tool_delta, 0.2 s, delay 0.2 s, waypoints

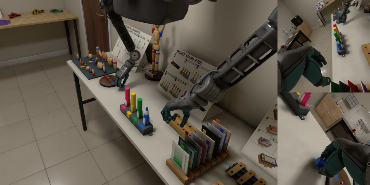R -113 749 1249, -18 97 16, -68 0 -73, 20, tips 14 27 124, 23 61 125, 7 62 125, -10 40 62. L 149 553 643, 0 100 -1, 84 0 -54, 40, tips 15 -19 125, 24 -74 126, 6 -74 125, -10 -40 66. Base. Camera 1585, 1 54 84, 100 -1 0

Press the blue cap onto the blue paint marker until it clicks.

R507518440498524484485t503528489i498485494m499487494r500501495 L500499500500501500501t500500500i500500500m500499500r500500500 B500500500
